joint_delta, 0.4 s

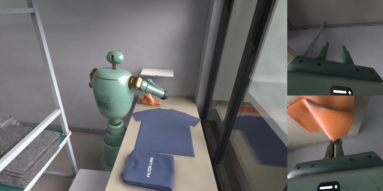R joints 52 45 -62 118 66 -89 71, 493 -164 940, 50 18 -85, -34 94 1, 7. L joints 38 44 -81 128 53 -105 116, 318 159 813, 31 1 -95, -2 100 0, 39. Torso joints 364. Base. Camera -1192 -948 1877, 79 40 -47, 46 -89 1

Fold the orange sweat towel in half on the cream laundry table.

R516606560493574583382497 B500500500
